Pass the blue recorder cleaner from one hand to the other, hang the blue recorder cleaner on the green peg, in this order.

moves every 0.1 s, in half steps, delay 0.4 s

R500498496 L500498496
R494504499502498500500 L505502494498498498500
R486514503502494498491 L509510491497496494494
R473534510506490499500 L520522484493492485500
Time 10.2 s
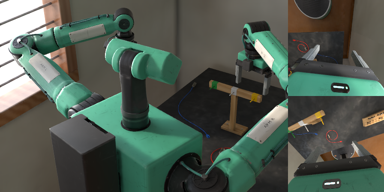C531 R594724627501600499567499425110e611680536 L481719653500600500434500575110e391684640

R460552520510484497489 L532536475488490477496
R449566526510478497500 L541546472484486472500
R447570529512476495491 L545548470483484470495
R449572530514476495500 L545544470483484468500
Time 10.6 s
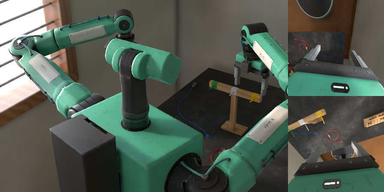C531 R592726628501600501569500427101e611681537 L483720651504600498432504573104e391686641

R449574530514474495491 L545542470483484468495
R451576532514474495500 L543540472483484470500
R453574534516472495490 L541538474485484470495
R457574534516472495500 L540536476485484468500
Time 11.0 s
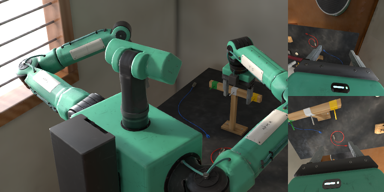C531 R582741635503599509580503440084e610687540 L492730646525596488428527564095e392709645

R461574535516472495491 L540534478483484468496
R465572535516470495500 L540532480483484468500
R471570536516470495490 L538528479485484468495
R477566536516470495500 L538526479485484470500
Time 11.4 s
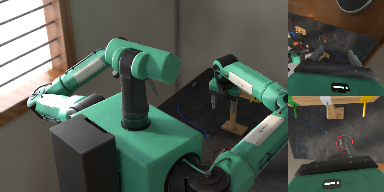C531 R571758642503598521590506458065e607696545 L502739640548585481430551550085e399741642

R481566536516470495491 L538524481483484470496
R487562537516470495500 L536522483483484468500
R491560535517470493491 L533520485485484468495
R497556534517472493500 L531518487485484470500
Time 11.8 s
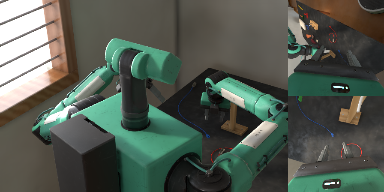C531 R564774651500595532598506480046e604707549 L510745636569568477440572535076e402764630

R501550532516472495497 L529516487485486470500
R504540526512478497500 L523512490486488477500
R505526516508486497500 L517508493491490483500
R503512508506492499500
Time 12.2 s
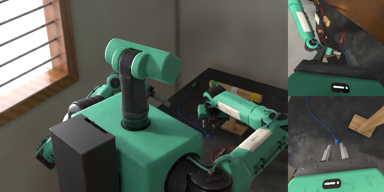C531 R561788659496590543600503503028e600717551 L518750633585547479456588518067e406781614

L502500496498498496500
hold
hold
hold
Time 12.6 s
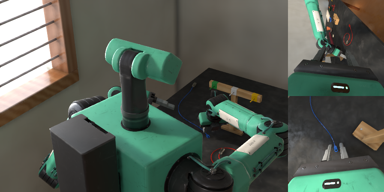C531 R561796664491587549598500518025e597725552 L523752632593531482469595507067e410791599

hold
hold
R500496496 L501496494
hold
R500496496 L500496496
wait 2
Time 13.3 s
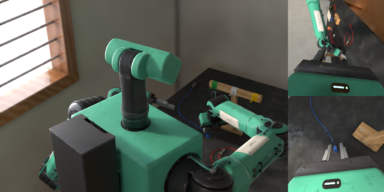C531 R561796665490587549598500519025e597726552 L523752632594530483470595506067e411792597

R498498498
R496502498500498500500
R494506497
R494508497500496500500
R494508497
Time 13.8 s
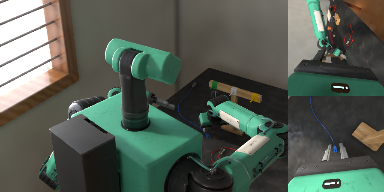C531 R561796664490587549598500519025e597726552 L523752631594530483470595506067e411792598

R494508497500496500500
R494506497
R498506498
R500506498
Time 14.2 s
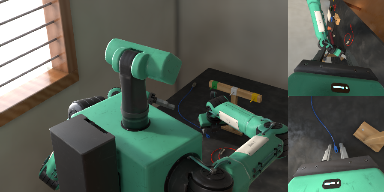C531 R560797664490587549598500520025e597727552 L523752631594530483470595506067e411792598

R500506498
R498504496
R498504496
R500506496
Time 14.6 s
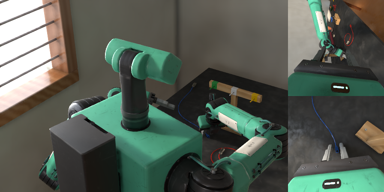C531 R560799665489587549598500522025e596728553 L523752631594530483470595506067e411792598

R500498498
hold
hold
R498498496
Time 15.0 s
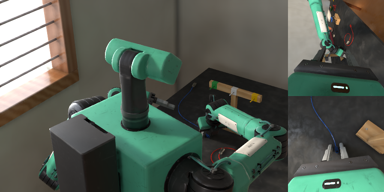C531 R560800665489587549598500522025e596729553 L523752631594530483470595506067e411792598

hold
hold
R500498496500500500475
hold
hold
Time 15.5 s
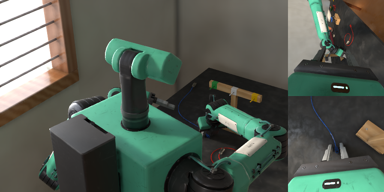C531 R560800665489587549598500522025e596729553 L523752631594530483470595506067e411792598

hold
hold
hold
R495486493498502502500 L504500496498498496497
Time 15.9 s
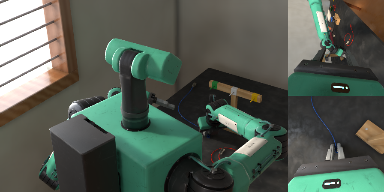C531 R560800664489587549598500522011e596729552 L523752631594530483470595506067e411792598

R491476487495504506500 L508504497495496489493
R489468483491506511500 L516506495489490483500
R488466479486508519500 L523508494486486475495
R484462476482510522500 L525508492485486470500
R484458476480512522500 L525506494485486470495
R484454478480512524500 L522504496483484470500
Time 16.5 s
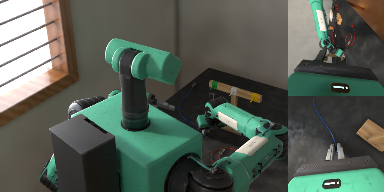C531 R558797663487588547598503520011e597727552 L524753631596525484475597503060e412793595

R484454476482510524500 L520502496483484468496
R484452474482510524500 L520500496483484468500
R482448474480512524500 L520500498483484470495
R482446474480512522500 L518498500485484470500
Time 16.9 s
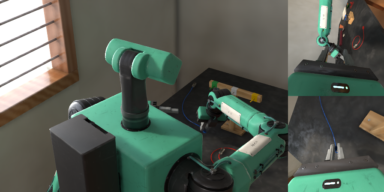C531 R555789659476590536597521510011e598725552 L530754631600502493497599489050e420800577

R482442474480510522500 L516496501485484468495
R482440472480510524500 L516494501483484468500e575500426
R484442474482512522500 L514492503485484470500e570496436
R489464483489506513500 L508492501491490483500e520496476
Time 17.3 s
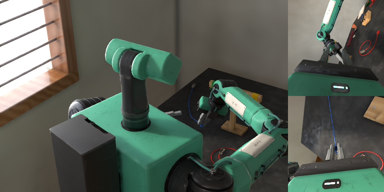C531 R552779654463589526592539497011e600723551 L534755631598479506521595477041e431804559

R495486493 Le466500517
R496498500500500502500 L498498500500500498500e442500537
L498498500e442498543
R502498496 L500498498500500500496e448498539
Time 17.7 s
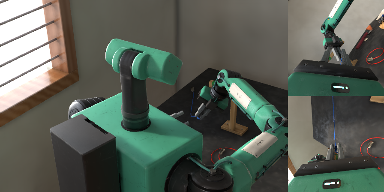C531 R548767649451585517584552484011e601720550 L537753632589460520544584470036e445804543

R495476488493504507500 L504494498495494489500e498500502
R488450479486508517500 L508490503488488479500
R490456479489508513500 L508492501490490481500e547500464
R497480488 Le504500500
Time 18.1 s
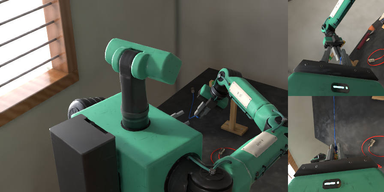C531 R548767649449585516583553483011e601720550 L537753632589459521545584470035e435804548

R496496498498500502500 L498498500e474500524
R494486495495500506500 L498496502497498494496e491500509
R489460485491506513500 L504492502491492483500
R490446477488508517500 L508488503488488479500e564500456
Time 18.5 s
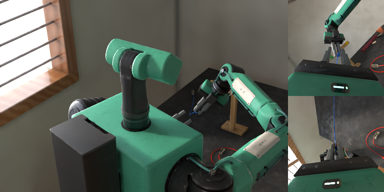C531 R547759646444582513578558475011e603718549 L539752633582451529556576467032e439804544

R492456479489506513500 L506490501491490483500e551498466
R493474487493504507500 L502496502495494489500
L498498502
L498498498500500498497
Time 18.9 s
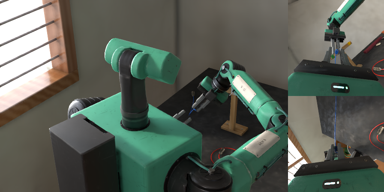C531 R545754644439578511573561470011e603718549 L539751634577446534563570466028e440803543

L498498498500500500497
L500498498
hold
hold
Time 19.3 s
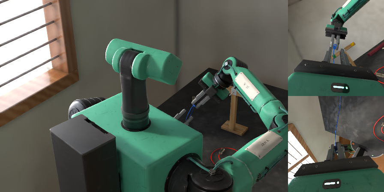C531 R544750642435576509569563466011e604717548 L539751634572443539569564466028e448803538

hold
hold
hold
hold
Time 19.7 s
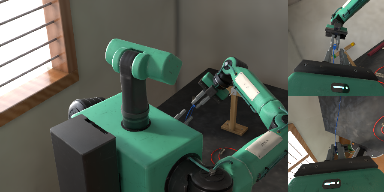C531 R544750642435576509569563466011e604717548 L539751634572443539569564466025e447803538

hold
hold
hold
hold
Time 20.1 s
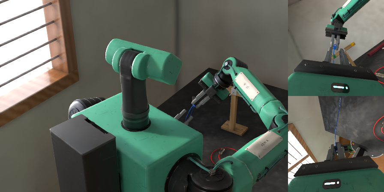C531 R544750642435576509569563466011e604717548 L539751634572443539569564466025e448803538

hold
hold
hold
hold
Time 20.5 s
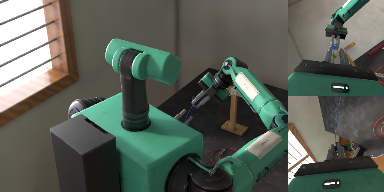C531 R544750642435576509569563466011e604717548 L539751634572443539569564466025e448803538

hold
hold
hold
hold
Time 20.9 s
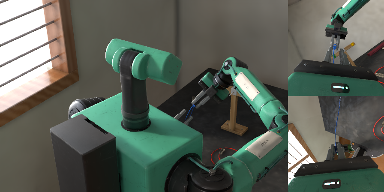C531 R544750642435576509569563466011e604717548 L539751634572443539569564466025e447803538

L502494498
L504490498
L508484499502498500500
L512480501504496502500
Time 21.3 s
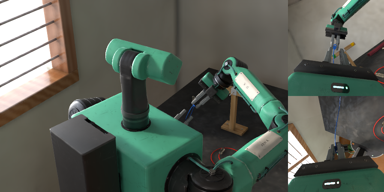C531 R544750642435576509569563466011e604717548 L539751634572443539569564466025e447803538

L514478503506494503500
L516480503504494502497
L518482504502496502500
L516484505
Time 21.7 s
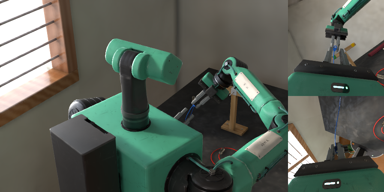C531 R544750642435576509569563466011e604717548 L541748635572443539569565467025e448803539

L512488505
L508492503
hold
hold
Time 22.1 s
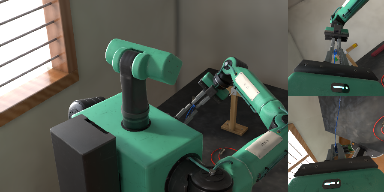C531 R544750642435576509569563466011e604717548 L544744636572443540569567472022e451804542

L500498498500500500478
hold
hold
hold
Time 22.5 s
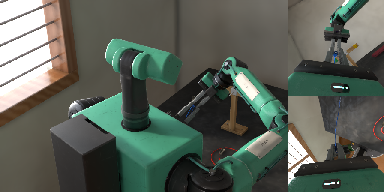C531 R544750642435576509569563466011e604717548 L546743637572443540569567472022e451805545

hold
hold
R498498498500500500521
hold
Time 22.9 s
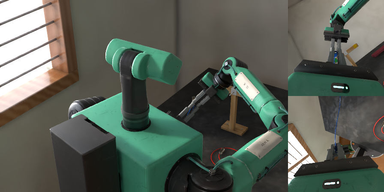C531 R544750642435576509569563466011e604717548 L546743637572443540569567471011e451805545

hold
hold
hold
hold
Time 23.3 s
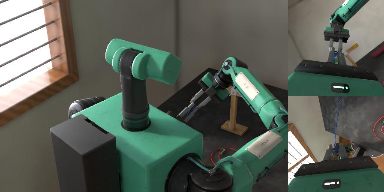C531 R544750642435576509569563466031e604717548 L546743637572443540569567471011e451805545

hold
R507490495
R517480493500500500505
R531468489 L496502498496500500500
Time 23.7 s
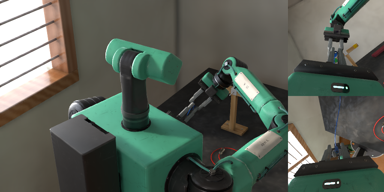C531 R544750642435576509569563466032e604717548 L546743637572443541569566471011e451805545

R542460482500500500510 L492506497490498501500
R551456472 L492506503482496502500
R555458467500500500504 L495504510474494502500
R556466463 L500502518470492501500
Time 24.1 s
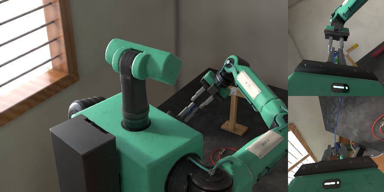C531 R546747642435576509569563466037e605716547 L546743637572443541569566471011e451805545

R554474459500498500503 L506498525468492501500
R552480455 L509494533468492501500e430500648
R548484456 L513496537466492501500
R535488465e525492466 L518496542466492501500
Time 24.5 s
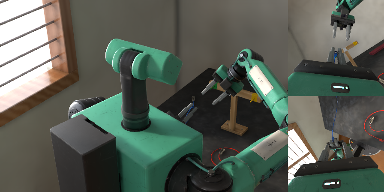C531 R557739636435576510569563466046e611712542 L545745639571451551569562463011e446805547

R522494476 L522494544468492503500
R509496487500500500500 L526494549468492503500
R503498494 L528496551466492503500
L530498551466492501500
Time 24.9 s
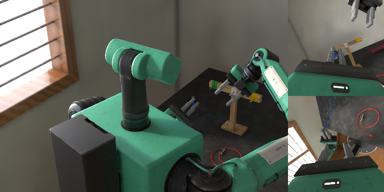C531 R568735628435576509569563466049e618711533 L547745646568467565571552452011e433805573

L530496549466492501500
L530498549468494501500
L528502545470494501500
L521502532478494502500
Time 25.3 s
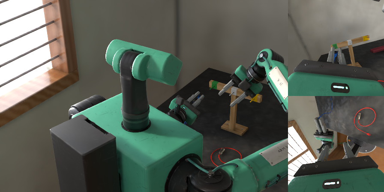C531 R570734625435576509569564466049e621710530 L553745657564486575573540445011e441804593

L514500517486496501500
L505498507
L500498500498500500500
hold
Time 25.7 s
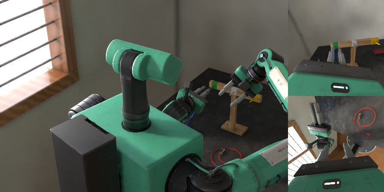C531 R570735625435576509569563466049e621710530 L560745668561505579575528441011e455801603

hold
L500498498
L502500502
L504502504
